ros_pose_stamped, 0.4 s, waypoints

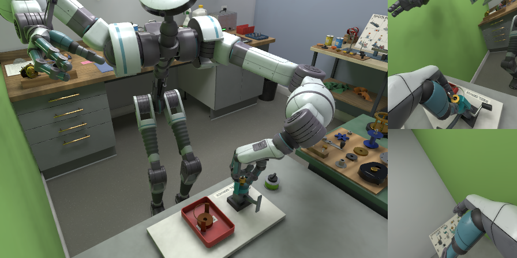R 595 -349 518, 57 73 -38, 82 -54 19, 119, tips 21 -14 152, 30 130 154, 6 130 155. L 732 47 130, -5 -11 -99, 37 92 -12, 7, tips 22 -39 153, 23 -79 155, 9 -54 84. Base. Camera 1271 -335 735, -78 31 -54, 37 93 0
right_pose: {position: {x: 0.5950, y: -0.3489, z: 0.5178}, orientation: {x: -0.707, y: -0.439, z: -0.521, w: 0.190}}
right_gripper: {position: 0.1190}
right_thumb: {thumb_x: 0.0213, thumb_y: -0.0136, thumb_z: 0.1519}
right_index: {index_x: 0.0299, index_y: 0.1296, index_z: 0.1536}
right_middle: {middle_x: 0.0058, middle_y: 0.1303, middle_z: 0.1545}
left_pose: {position: {x: 0.7321, y: 0.0468, z: 0.1301}, orientation: {x: -0.187, y: -0.980, z: 0.058, w: 0.015}}
left_gripper: {position: 0.0070}
left_thumb: {thumb_x: 0.0217, thumb_y: -0.0392, thumb_z: 0.1532}
left_index: {index_x: 0.0232, index_y: -0.0790, index_z: 0.1547}
left_middle: {middle_x: 0.0091, middle_y: -0.0542, middle_z: 0.0842}
base: {forward: 0.0000, left: 0.0000, turn_left: 0.000}

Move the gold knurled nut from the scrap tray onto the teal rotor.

right_pose: {position: {x: 0.5950, y: -0.3488, z: 0.5177}, orientation: {x: -0.707, y: -0.439, z: -0.521, w: 0.191}}
right_thumb: {thumb_x: 0.0212, thumb_y: -0.0135, thumb_z: 0.1519}
right_middle: {middle_x: 0.0057, middle_y: 0.1302, middle_z: 0.1545}
left_pose: {position: {x: 0.7318, y: 0.0471, z: 0.1259}, orientation: {x: -0.187, y: -0.980, z: 0.058, w: 0.015}}
left_gripper: {position: 0.0000}
left_thumb: {thumb_x: 0.0223, thumb_y: -0.0432, thumb_z: 0.1522}
left_index: {index_x: 0.0235, index_y: -0.0750, index_z: 0.1537}
left_middle: {middle_x: 0.0091, middle_y: -0.0543, middle_z: 0.0844}
base: {forward: 0.0001, left: -0.0001, turn_left: 0.000}
